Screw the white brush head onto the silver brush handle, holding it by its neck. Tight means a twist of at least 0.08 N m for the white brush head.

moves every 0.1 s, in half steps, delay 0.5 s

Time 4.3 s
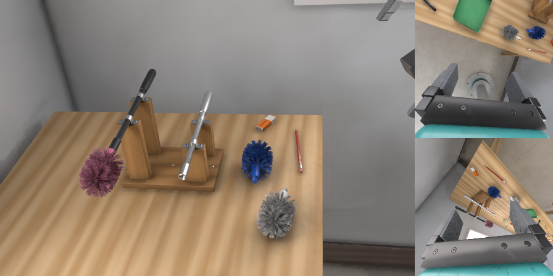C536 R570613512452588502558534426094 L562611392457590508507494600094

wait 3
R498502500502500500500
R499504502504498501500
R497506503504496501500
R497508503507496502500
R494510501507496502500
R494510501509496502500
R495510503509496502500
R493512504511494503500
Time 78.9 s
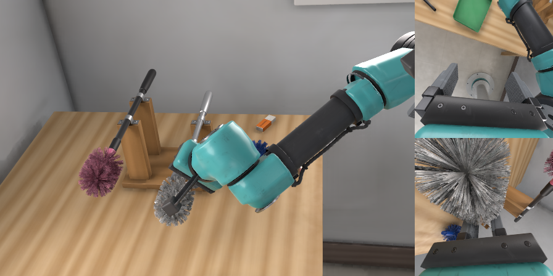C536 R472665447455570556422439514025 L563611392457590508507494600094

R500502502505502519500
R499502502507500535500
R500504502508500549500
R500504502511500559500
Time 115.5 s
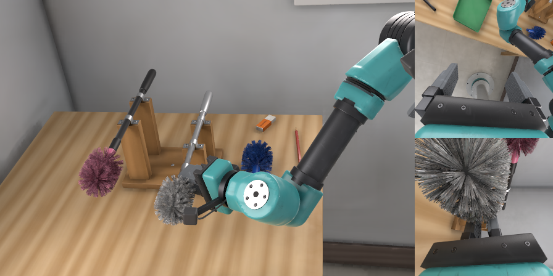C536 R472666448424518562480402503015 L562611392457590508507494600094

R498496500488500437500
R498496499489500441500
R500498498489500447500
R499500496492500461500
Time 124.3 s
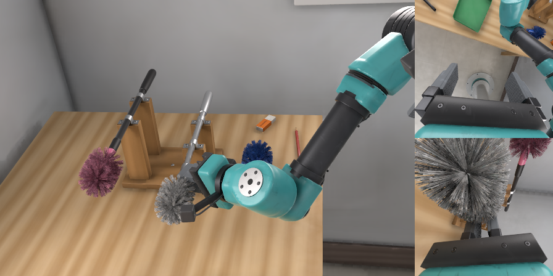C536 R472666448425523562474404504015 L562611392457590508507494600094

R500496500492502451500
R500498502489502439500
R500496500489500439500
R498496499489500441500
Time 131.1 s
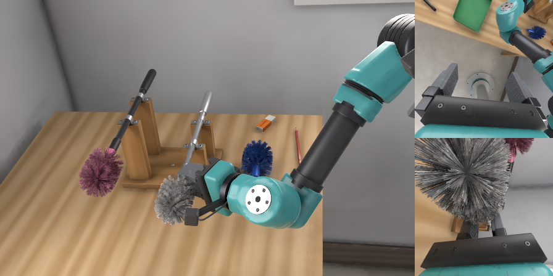C536 R472666448423516562482402503025 L562611392457590508507494600094

R499500496491500449500
R499498496493500463500
R500500498495500479475
R500500500498500490500
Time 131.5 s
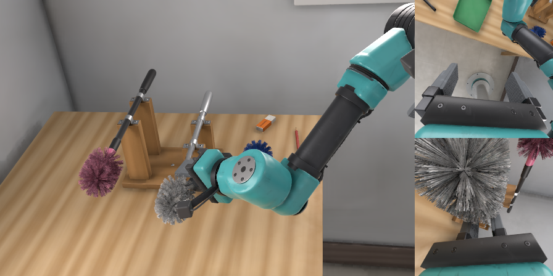C536 R472665449437549560445417510025 L563611392457590508507494600094

R500500500500500502500
R500500500503502514500
R500500502507502527500
R500502502509500545500
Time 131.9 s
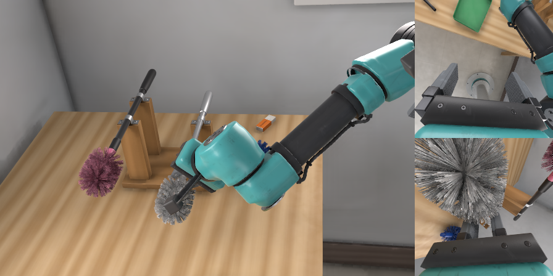C536 R472665448453568556424436514023 L563611392457590508506494600094

R500502502510500557500
R500504502512500563500
R500504502511500561500
R500502502508500549500
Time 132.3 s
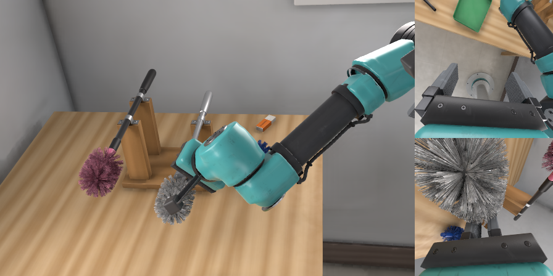C536 R472665448450565557427433514015 L563611392457590508507494600094

R500502502504500532510
hold
R500500500500500500500
R500498500497500488500
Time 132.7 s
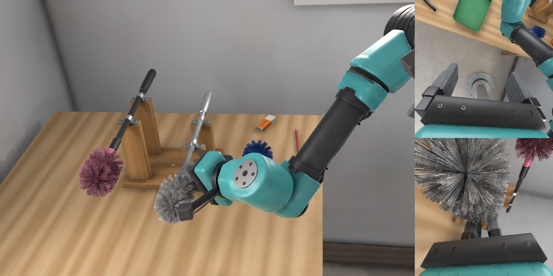C536 R472666448426528562468405505015 L562611392457590508507494600094

R500498502496500476500
R500498502493500463500
R500498500492500451500
R500496498491500449500
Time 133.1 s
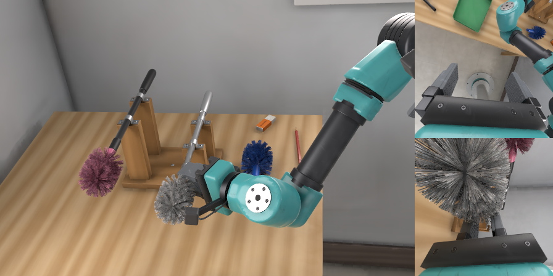C536 R472666448423516562482402503025 L562611392457590508507494600094

R499498496491500455500
R498500499492500467500
R500498498495500481476
hold
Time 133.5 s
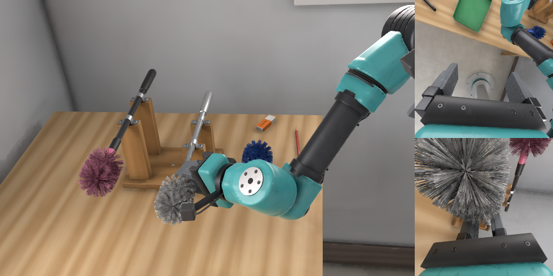C536 R472666449429535561461408507025 L562611392457590508507494600094

R500500500502500501500
R498500500502500510500
R498502500503500520500
R500502502507502535500
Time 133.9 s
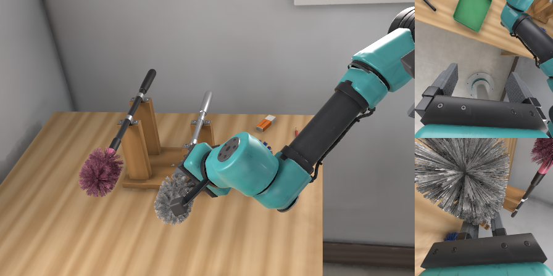C536 R472665448442558558436424512025 L563611392457590508507494600094

R500502502510502547500
R499502502509500551500
R499502502508500548500
R498502500507500535500
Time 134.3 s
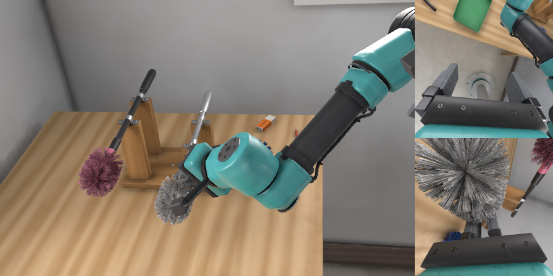C536 R472665448441555559439422511015 L563611392457590508507494600094

R498500500503500522500
hold
hold
R498500500
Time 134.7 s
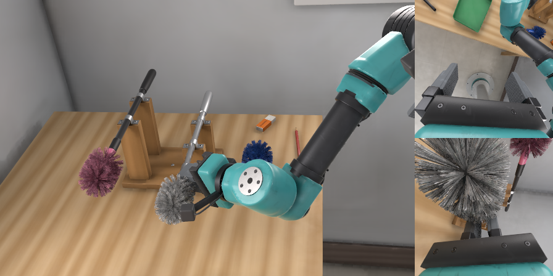C536 R473666448425524562473404505015 L562611392457590508507494600094

hold
hold
R498500500500500502510
R499500502500500500500
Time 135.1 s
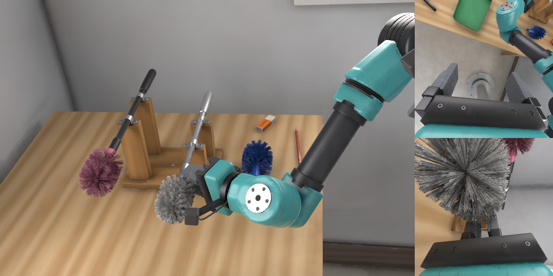C536 R473666448423516562482402503015 L563611392457590508507494600094

R499498502498500490500
R500496500495500479500
R500496498492500461500
R500498500491500449500
R500498498491498455500
R500498498492498469476
R500500500496500484500
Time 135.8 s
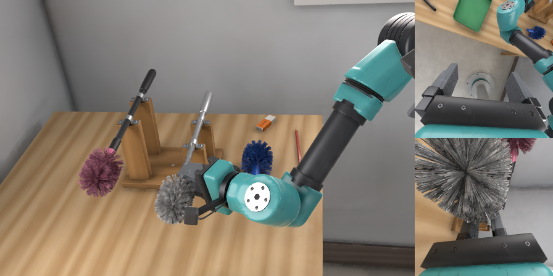C536 R472666448424519562479402504025 L562611392457590508507494600094

hold
R500500498
hold
R500500500501500506500
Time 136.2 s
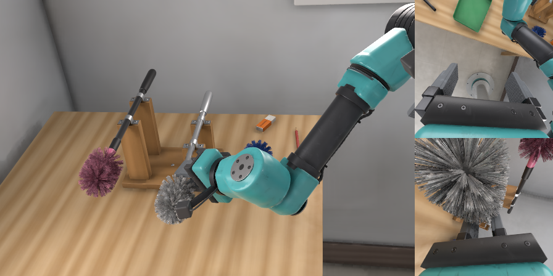C536 R472665448435547559447416510025 L563611392457590508507494600094

R500500500504500516500
R500500500505500528500
R500502500507500535500
R500502500507500537500
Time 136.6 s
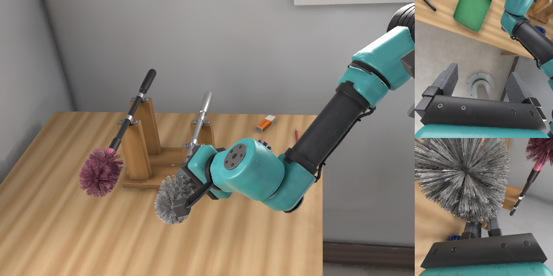C536 R472665448437551559444418510015 L562611392457590508507494600094

R500502500507500535500
R500502500505500530500
R500500500503500522500
R500500500501500512500
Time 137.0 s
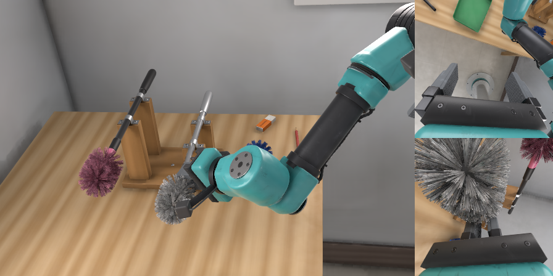C536 R472666448432542560454412508015 L562611392457590508507494600094

hold
hold
hold
hold
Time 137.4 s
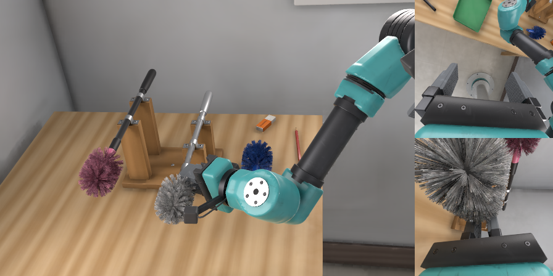C536 R473666448423518562480402503015 L562611392457590508507494600094

R498500500500502500510
R498500500499502496500
R500498500496500484500
R500496500495500470500
R500496502492500452500
R500498502489500439500
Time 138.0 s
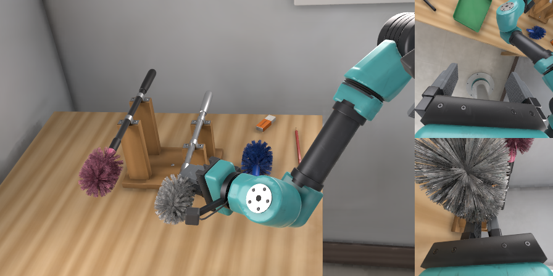C536 R473666448423516562483402503015 L563611392457590508507494600094

R498494499487500439500
R497498497488500443500
R499500496491500455500
R499500496494500468475
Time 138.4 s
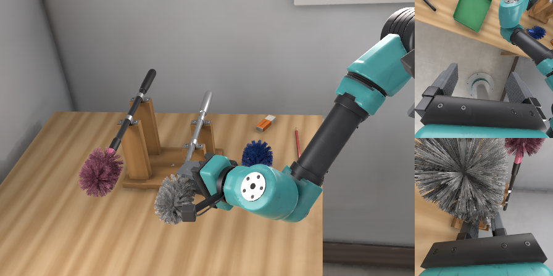C536 R472666449429535561461408507025 L562611392457590508507494600094

R500500500498500482500
hold
R500500500
hold
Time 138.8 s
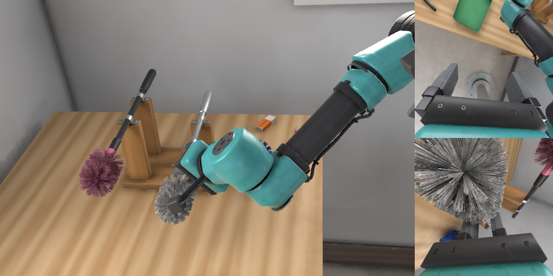C536 R472665448448563557430430513025 L562611392457590508506494600094

R500500500501500504500
R500500500502500510500
R500500500503502520500
R500500500505502530500
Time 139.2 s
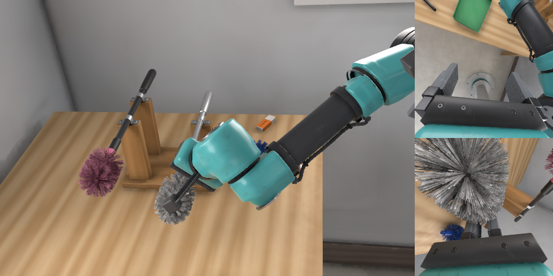C536 R472665448455570556423438514014 L563611392457590508507494600094

R502500500506500533500
R500502500505500536500
R500502500505500538500
R500502500506500542500
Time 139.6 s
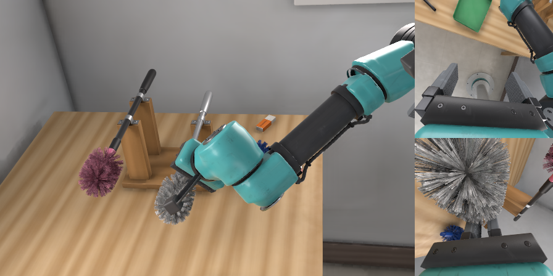C536 R472665448452567557426435513015 L562611392457590508507494600094

R500502502507500544500
R500502502509500543500
R500502502507500535500
R500502502504502526500
